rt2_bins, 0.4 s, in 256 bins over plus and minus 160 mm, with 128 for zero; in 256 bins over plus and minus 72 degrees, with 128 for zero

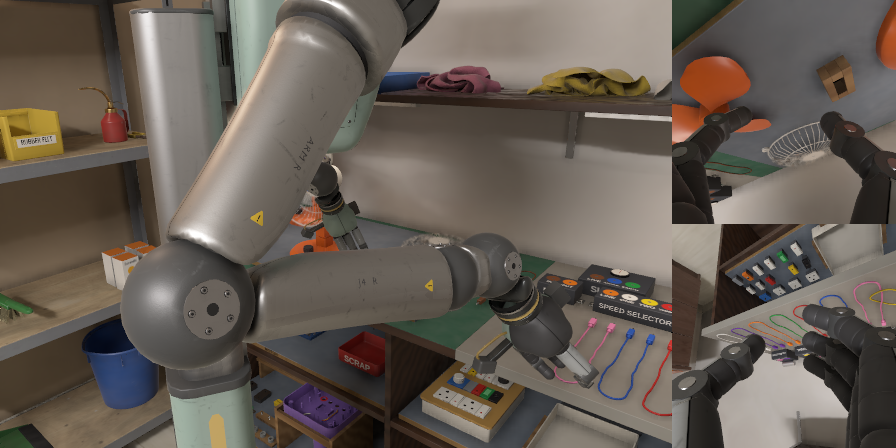R 350 -278 948, 64 0 -77, 0 100 0, 29, tips 0 -24 145, 23 23 147, 0 22 147, -23 23 147. L 289 390 896, 42 25 -87, 4 96 29, 55, tips 0 39 145, 23 -103 129, 0 -34 147, -23 -103 129. Base. Camera -153 -753 1369, 31 90 -31, 94 -34 -2

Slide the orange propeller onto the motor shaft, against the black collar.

0 128 128 128 128 128 128 195 128 128 128 128 128 128 128 128 128 128 128 128 146 114 124 122 139 127 156 128 126 128 128 128 129 128 130 128 128 128 129 128 128 128
